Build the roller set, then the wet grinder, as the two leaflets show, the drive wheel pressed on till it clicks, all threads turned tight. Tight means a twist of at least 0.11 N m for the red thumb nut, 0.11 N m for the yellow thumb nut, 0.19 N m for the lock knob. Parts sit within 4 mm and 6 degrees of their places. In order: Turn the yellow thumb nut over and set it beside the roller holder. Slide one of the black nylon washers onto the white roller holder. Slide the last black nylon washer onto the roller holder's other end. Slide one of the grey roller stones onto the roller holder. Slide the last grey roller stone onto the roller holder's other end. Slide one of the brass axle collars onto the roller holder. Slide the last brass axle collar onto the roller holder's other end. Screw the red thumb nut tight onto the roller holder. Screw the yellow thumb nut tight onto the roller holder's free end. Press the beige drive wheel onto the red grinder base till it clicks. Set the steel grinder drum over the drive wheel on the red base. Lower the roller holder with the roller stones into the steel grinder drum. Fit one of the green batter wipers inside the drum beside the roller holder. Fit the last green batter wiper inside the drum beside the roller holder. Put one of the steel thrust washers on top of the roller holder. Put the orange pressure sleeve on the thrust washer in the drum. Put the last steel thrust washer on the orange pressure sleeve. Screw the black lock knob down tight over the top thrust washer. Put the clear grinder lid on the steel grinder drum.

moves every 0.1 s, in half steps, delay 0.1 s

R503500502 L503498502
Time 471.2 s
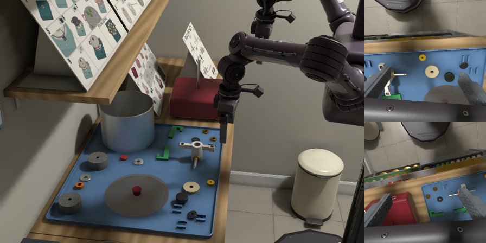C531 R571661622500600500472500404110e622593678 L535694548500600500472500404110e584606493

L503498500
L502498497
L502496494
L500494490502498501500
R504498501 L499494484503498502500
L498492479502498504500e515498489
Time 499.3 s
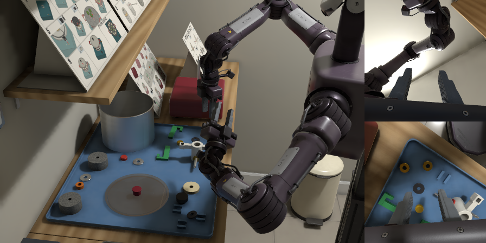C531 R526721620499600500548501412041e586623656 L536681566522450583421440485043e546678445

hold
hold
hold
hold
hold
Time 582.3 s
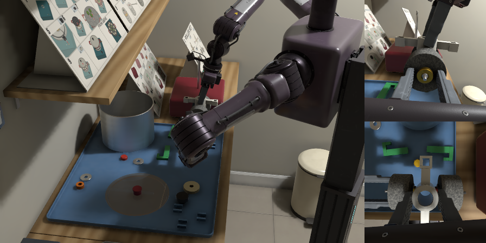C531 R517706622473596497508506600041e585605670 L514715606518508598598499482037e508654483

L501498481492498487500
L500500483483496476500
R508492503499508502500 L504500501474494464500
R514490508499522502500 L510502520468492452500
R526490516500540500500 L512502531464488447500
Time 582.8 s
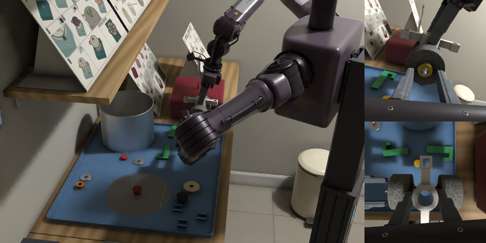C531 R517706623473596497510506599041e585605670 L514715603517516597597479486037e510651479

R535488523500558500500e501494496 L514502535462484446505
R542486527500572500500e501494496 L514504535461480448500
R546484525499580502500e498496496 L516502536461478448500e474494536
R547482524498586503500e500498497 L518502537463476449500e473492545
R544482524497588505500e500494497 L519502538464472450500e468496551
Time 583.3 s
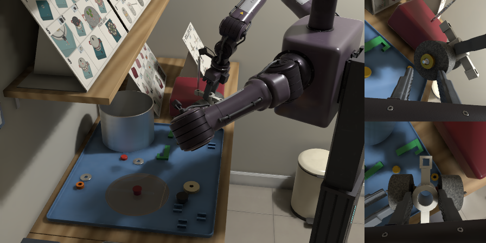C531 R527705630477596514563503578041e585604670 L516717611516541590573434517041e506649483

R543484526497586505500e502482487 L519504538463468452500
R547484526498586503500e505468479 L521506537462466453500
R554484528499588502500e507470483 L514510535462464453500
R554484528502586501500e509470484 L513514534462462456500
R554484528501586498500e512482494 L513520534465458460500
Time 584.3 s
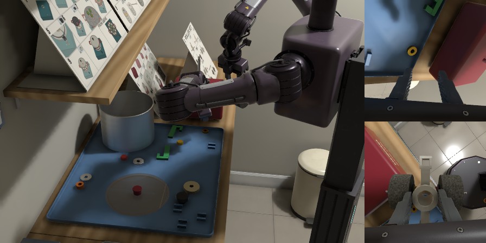C531 R553700645515596522571505429041e592595669 L522726631512580559470447579042e495650520

R544486517500576500500e538500519 L511530525467444474500
R537486514502564501500e535510523 L509528521467444477500
R526488509503546500500e524510517 L508530513468442480500
R515490503501528498500e511506508 L504530505468442482500
R506492499500512500500e503504502 L501528496472446487500
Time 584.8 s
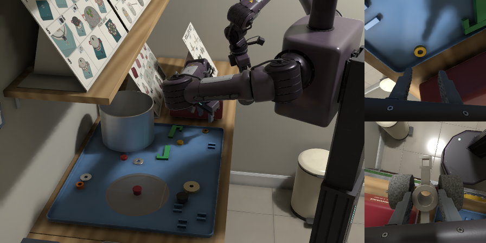C531 R563699650525596509515505401041e603596676 L524735637509592539426480565042e499655542

Re497500498 L500522493477454491500
R501492496501500498500 L501516491482468494500
R502492494 L502510494490480497500
L501502496496490499500
hold
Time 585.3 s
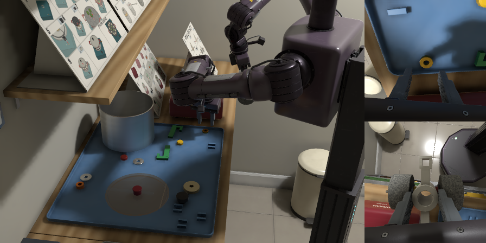C531 R564699651527596506506505400041e604597677 L524742637506598520404500529042e504658553

hold
hold
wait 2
R499492494 L499500494
R499492492 L497500493
hold
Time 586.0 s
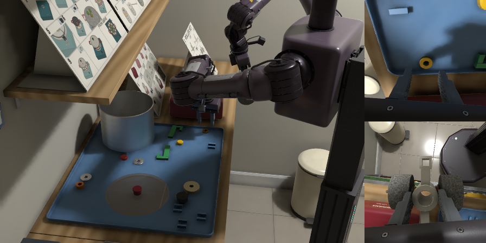C531 R564699651527596506507505400041e604597677 L524742637506598520404500528042e504658553

hold
hold
hold
L502502497
L502510497
L501524498
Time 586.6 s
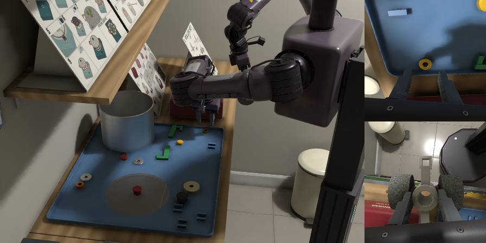C531 R564699650527596506507505400041e604597677 L524742637506598520404500528042e504658553

L501532498
L503530500
L501524498
L501514498
L502506497502500501460
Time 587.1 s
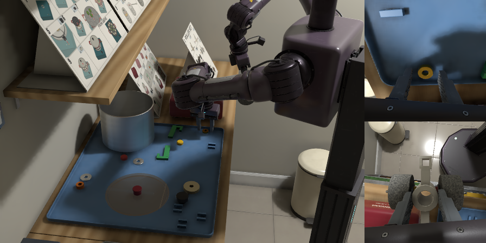C531 R564699650527596506507505400041e604597677 L524750638506598519404500528042e506662554

L501502498503500500460
L500500497501500498460
hold
hold
L502496497500500500470
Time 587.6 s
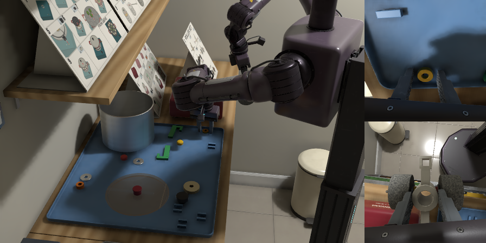C531 R564699650527596506507505400041e604597677 L524751638506598520404500528031e506662554

hold
hold
hold
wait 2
L501488496502502501500
L501474496503504502500
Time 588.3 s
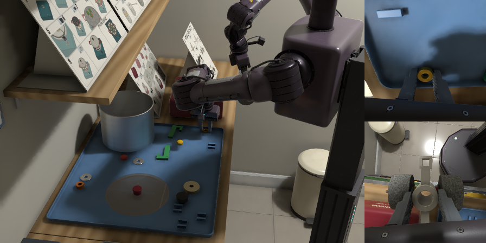C531 R564699650527596506507505400041e604597677 L524751638506598520404500529025e506662554

L503456490506514502500
L503446482512526504500
L505452476519540508500
R499492494 L506468470524550512500e472478439
R496494492 L506478467528556515500
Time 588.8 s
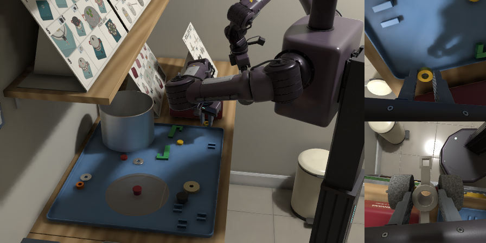C531 R564699650527596506507505400041e604597677 L525739634507595530414491551025e501658545

R493496490500502500500 L506480467529558518500
R486498482 L507482466529558521500
R477498477499504502500 L507482466530556524500
R472500470497504500500 L506482467532556528500
R469502468497504500500 L506482467534554529500
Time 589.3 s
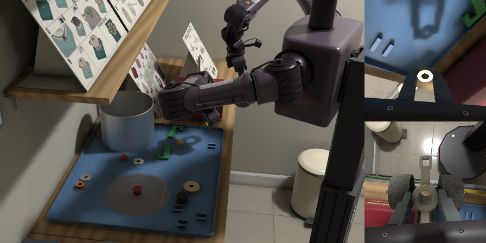C531 R560700646526596505504504400041e600598676 L527735625510586550457459580025e496654524

R467504467499506502500e461506482 L506482465532552530500e503486426
R469502468499506502500e462506481 L507480466532550535500
R470502469497504500500e464508482 L506480467532548538500
R470502469497504500500e465510480 L509482467534548539500
R469504468497506500500e465510480 L509482467534546542500
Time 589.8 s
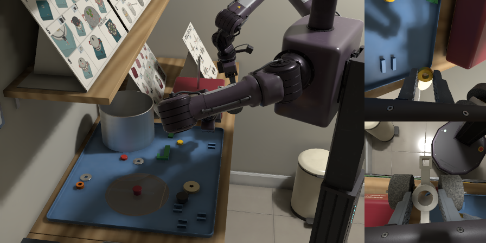C531 R550703638526597501500501400041e591600672 L528730617513572568514430570025e498650504

R469504468497506500500e465510480 L507480466533542543500
R469502471497504500500e466512478 L507480466534540546500
R472502470497504500500e468512480 L509482467535538547500
R473502473499504502500e472510480 L509480467534536549500
R477500477499504502500e476508483 L509480467535532552500
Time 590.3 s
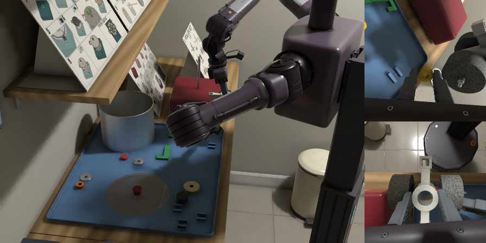C531 R542705630526597498495499400041e582604667 L529725608515555582561430536025e504649487

R486498485e483504486 L509480467536530553500
R493496493e488504489 L509480467536528553500
R500494497500502500500e495500494 L508480469535524554500
Re497500498 L508480471535522554500e524506470
L510482483530518548500e516510484
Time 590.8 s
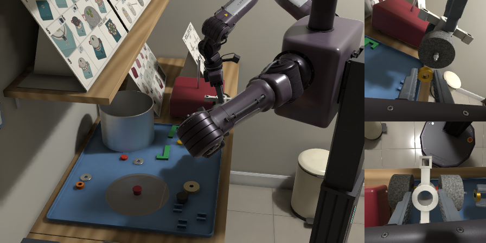C531 R538706626525597496492498400041e578605664 L531719598516532593595470494025e512648476

L511486495525512540500
R502494501 L510488514516508529500
L511494525508504516500
L510496524
L508498516502500501500
